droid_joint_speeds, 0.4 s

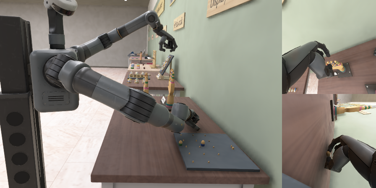R joints 57 51 -81 80 -14 -9 44, 724 -96 746, 73 -9 -68, 28 94 18, 6, tips 17 30 107, 25 61 109, 6 44 74, -13 40 66. L joints 98 65 -61 70 -98 85 -151, 658 196 1123, 0 0 -100, -100 -3 0, 14, tips 17 -25 107, 26 -68 110, 6 -44 75, -13 -40 67. Torso joints 510. Base. Camera 130 -974 1156, 29 93 -23, 96 -29 3

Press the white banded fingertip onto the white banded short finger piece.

[0.00, 0.01, 0.00, 0.01, 0.00, 0.00, 0.00, 0.99, 0.000, 0.007, 0.000, -0.001, -0.010, 0.000, 0.000, 0.000, 0.000, 0.000, 0.000, 0.000, 0.00, 0.00, 0.00, 0.00, 0.00, 0.00, 0.00, 0.85, 0.000, 0.000, 0.000, 0.000, 0.000, 0.000, 0.000, 0.000, 0.000, 0.000, 0.000, 0.000, 0.000, 0.000, 0.000, 0.000]
